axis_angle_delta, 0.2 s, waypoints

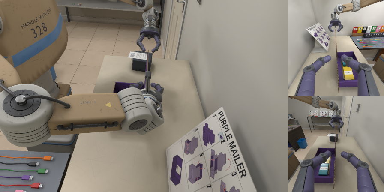R 475 -136 268, 0 95 -31, 100 0 -1, 25, tips 0 -21 146, 0 21 147. L 475 130 267, 0 -95 -31, -100 0 0, 26, tips 0 22 146, 0 -21 147. Base. Camera 460 -692 702, 1 75 -66, 100 4 6

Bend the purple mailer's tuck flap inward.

right position: 0.1 2.1 0.0; rotation: 0.32 0.95 -0.01 0.3; gripper: 2.5; thumb: 0.0 0.0 0.0; index: 0.0 0.0 0.0
left position: 0.1 -2.0 0.0; rotation: -0.19 0.98 0.01 0.7; gripper: 2.6; thumb: 0.0 0.0 0.0; index: 0.0 0.0 0.0
base: 0.0 0.0 0.0
